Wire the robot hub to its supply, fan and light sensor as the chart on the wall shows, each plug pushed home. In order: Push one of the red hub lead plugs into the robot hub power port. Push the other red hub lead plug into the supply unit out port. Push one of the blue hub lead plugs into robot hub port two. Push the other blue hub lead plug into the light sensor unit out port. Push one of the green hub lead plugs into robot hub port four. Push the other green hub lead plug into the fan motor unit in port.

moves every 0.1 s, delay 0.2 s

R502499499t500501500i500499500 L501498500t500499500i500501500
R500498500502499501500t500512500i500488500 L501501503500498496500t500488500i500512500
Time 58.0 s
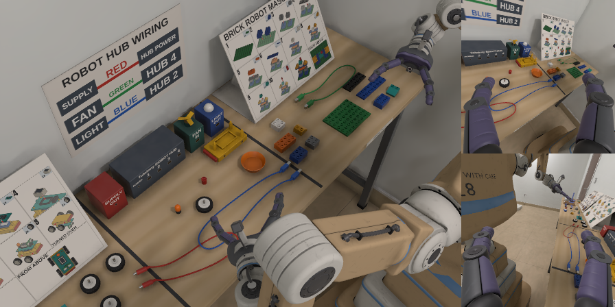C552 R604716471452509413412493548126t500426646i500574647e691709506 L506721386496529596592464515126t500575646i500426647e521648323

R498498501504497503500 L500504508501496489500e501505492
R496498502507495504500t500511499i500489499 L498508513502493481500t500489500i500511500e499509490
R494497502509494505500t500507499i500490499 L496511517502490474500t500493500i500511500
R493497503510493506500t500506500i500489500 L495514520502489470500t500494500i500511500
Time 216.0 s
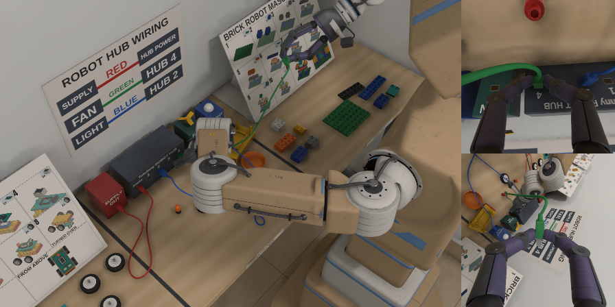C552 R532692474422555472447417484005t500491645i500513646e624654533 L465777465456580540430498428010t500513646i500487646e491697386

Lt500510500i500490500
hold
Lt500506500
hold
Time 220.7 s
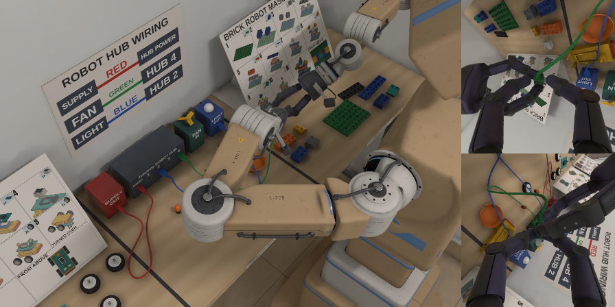C552 R528735468423553465450415482005t500490645i500512645e615688537 L527735463521568571420553473024t500521646i500481646e489686365

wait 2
Lt500496500i500505500
hold
Lt500496500i500505500
Lt500496500i500505500
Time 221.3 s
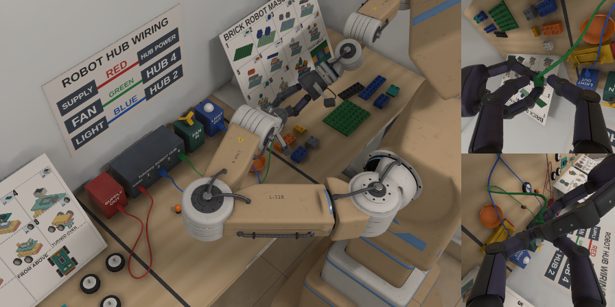C552 R528735468423553465450415482005t500490645i500512645e615688537 L527735463521568571420553473021t500520646i500482647e489686365

Lt500496500i500505500
Lt500496500i500505500
Lt500497499i500505498
Lt500488495i500519491
Lt500479489i500531481
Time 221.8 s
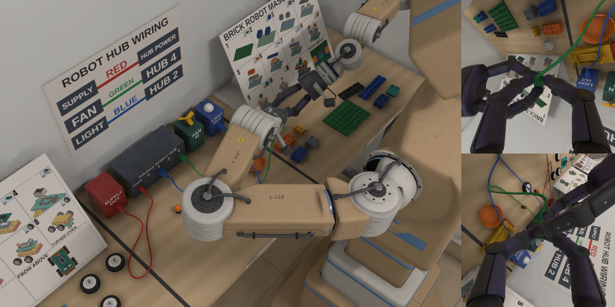C552 R528735468423553465450415482005t500490645i500512645e615688537 L527735463521568571420553473012t500515646i500487647e489686365

Lt500476487i500535478
Lt500476487
hold
Lt500477488
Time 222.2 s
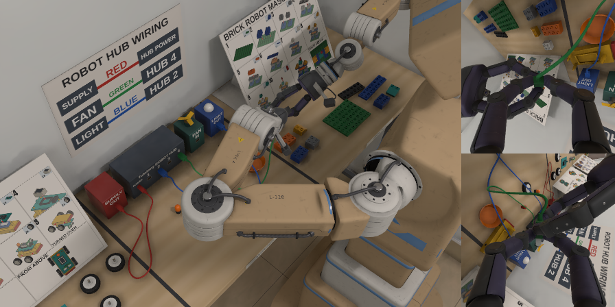C552 R528735468423553465450415482005t500490645i500512645e615688537 L527735463521568571420553473008t500513645i500488646e489686365

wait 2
Rt500512495i500479490
R502499500t500501500i500498500
Rt500498500i500502500
Rt500496500i500504500
Rt500490500i500509500
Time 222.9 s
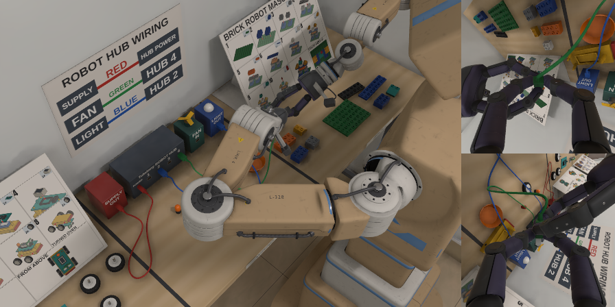C552 R528735468423553465450415482009t500489646i500514646e615688537 L527735463521568571420553473008t500513645i500488646e489686365

Rt500488500i500510500
Rt500491500i500507500
Rt500496500i500503500
hold
